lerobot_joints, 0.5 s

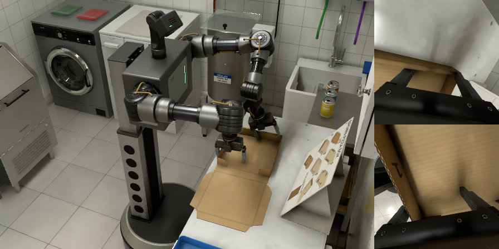R joints 97 6 -116 118 -64 -10 -70, 400 -66 10, 7 2 -100, 100 -1 7, 110. L joints 103 6 -124 108 -67 -18 108, 529 120 38, 38 14 -91, 91 10 40, 95. Torso joints 728. Base. Camera 747 -1413 1290, -30 73 -61, 93 36 -3
{"right_j1.pos": 96.9, "right_j2.pos": 5.9, "right_j3.pos": -116.1, "right_j4.pos": 118.5, "right_j5.pos": -64.4, "right_j6.pos": -9.7, "right_j7.pos": -69.6, "right_grip.pos": 100, "left_j1.pos": 102.7, "left_j2.pos": 5.8, "left_j3.pos": -123.7, "left_j4.pos": 108.1, "left_j5.pos": -67.3, "left_j6.pos": -17.9, "left_j7.pos": 108.4, "left_grip.pos": 86, "t1.pos": 728.4, "forward.pos": 0.0, "left.pos": 0.0, "turn_left.pos": 0.0}

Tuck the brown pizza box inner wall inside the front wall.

{"right_j1.pos": 95.1, "right_j2.pos": 7.0, "right_j3.pos": -116.8, "right_j4.pos": 114.4, "right_j5.pos": -63.7, "right_j6.pos": -4.9, "right_j7.pos": -72.6, "right_grip.pos": 100, "left_j1.pos": 100.5, "left_j2.pos": 6.9, "left_j3.pos": -124.6, "left_j4.pos": 102.9, "left_j5.pos": -65.7, "left_j6.pos": -11.9, "left_j7.pos": 100.3, "left_grip.pos": 86, "t1.pos": 725.4, "forward.pos": -0.1, "left.pos": 0.0, "turn_left.pos": 0.0}
